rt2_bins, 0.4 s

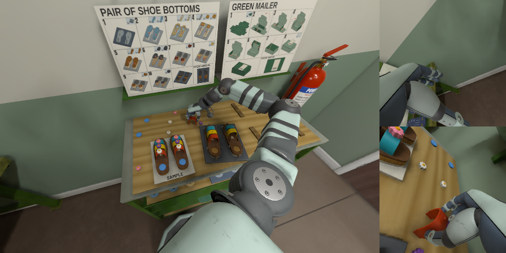R 478 -397 933, 1 0 -100, 83 55 1, 23, tips 13 15 104, 13 64 105, 5 37 59, -8 34 52. L 448 356 1106, 0 0 -100, -100 0 0, 81, tips 13 10 103, 18 -89 104, 3 -89 105, -11 -90 102. Base. Head -41 49. Camera 112 -53 1453, 49 -43 -76, -66 -75 0

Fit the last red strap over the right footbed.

0 127 129 133 128 128 128 229 128 128 128 128 128 128 128 128 126 128 128 125 128 128 128 128 128 128 0 128 128 128 128 128 128 128 128 128 128 128 128 128 128 128 128 128
